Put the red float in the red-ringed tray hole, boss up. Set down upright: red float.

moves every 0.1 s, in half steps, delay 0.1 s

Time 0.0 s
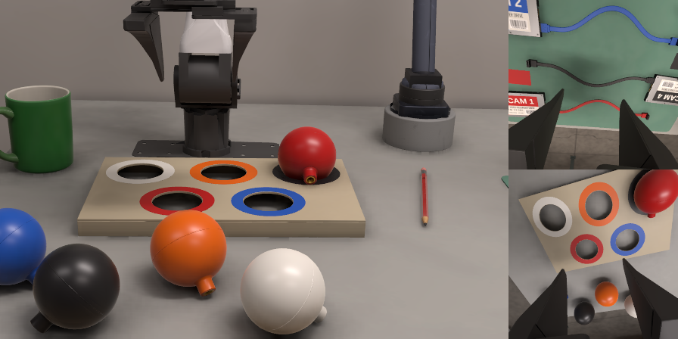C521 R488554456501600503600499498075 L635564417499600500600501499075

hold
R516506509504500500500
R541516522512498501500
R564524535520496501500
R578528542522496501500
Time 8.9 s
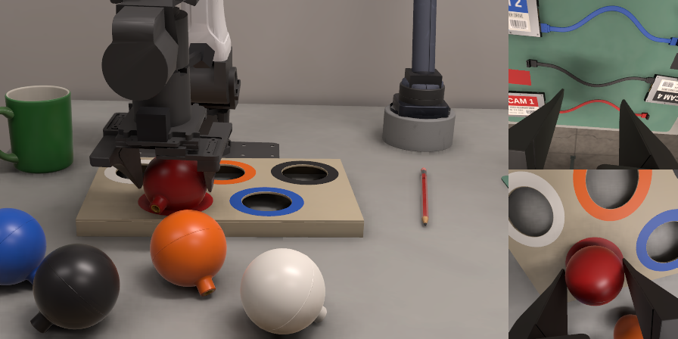C521 R482582448503598521599499489075 L635564417499600500600501498075

R498498500534498498500
R498500500522500499500
hold
R500500500504498500500
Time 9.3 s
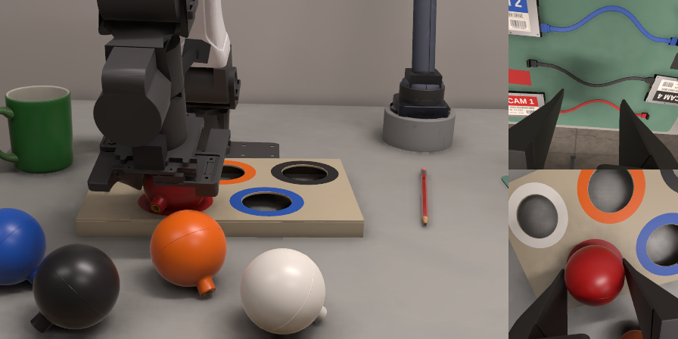C521 R482581448504593535599500489075 L635564417499600500600501498075

R498500498502498500492
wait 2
R500500498502498502497
hold
R498500498502500500500
hold
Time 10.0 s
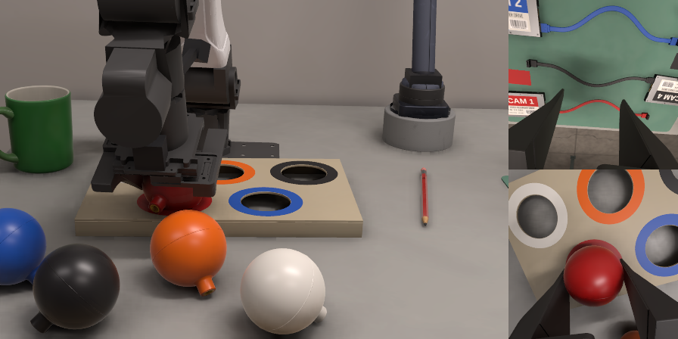C521 R482581448504593536599500489069 L635564417499600500600501498075

hold
R500494498486496499500
R500488496472492497500
R500484496460490496500
R500484496458488496500
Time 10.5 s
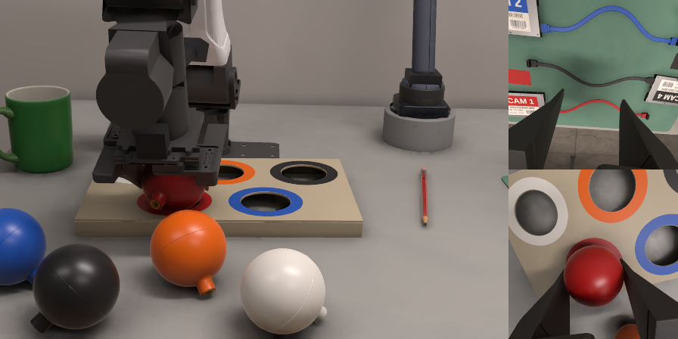C521 R482580448504597522600497494069 L635564417499600500600501499075

R500492498460488494500
R500500498460488494500
R500502500462490494500
R500502500460490494500
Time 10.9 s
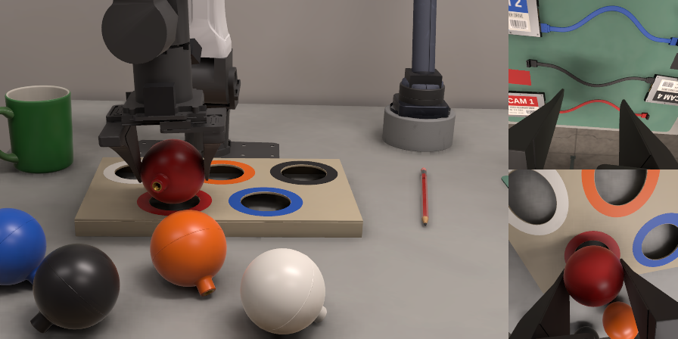C521 R482580447506600496600494502069 L635564417499600500600501498075

R500500498460488496500
R502500498460488496500
R502502498460488494500
R502504498460488494500
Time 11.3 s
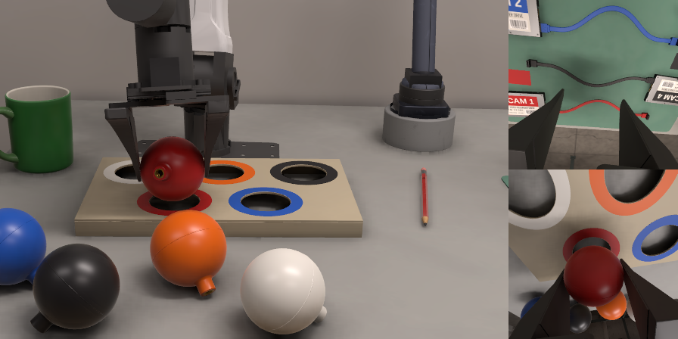C521 R482580446510595471599493511069 L635564417499600500600501498075

R502506498460488496500
R502508498460488496500
R502512498462490496500
R502514498466490496500
